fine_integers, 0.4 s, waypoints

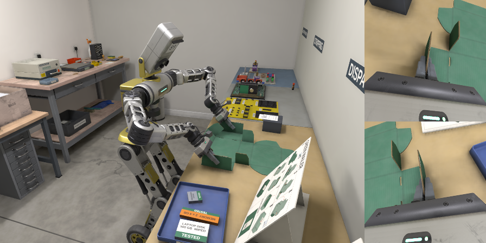R 477 -200 867, 71 1 -70, 1 -100 0, 3. L 478 201 866, 72 0 -70, 1 -100 1, 3. Base. Camera 700 -1183 1538, -34 84 -42, 93 37 -2
47720,-19982,86696,-28909,-212,-12140,259,47771,20091,86601,28943,194,12204,260,0,0,0

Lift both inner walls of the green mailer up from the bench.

48211,-18404,92769,-30341,-43,-8127,0,48139,18436,92739,30360,55,8098,0,-7,-1,0
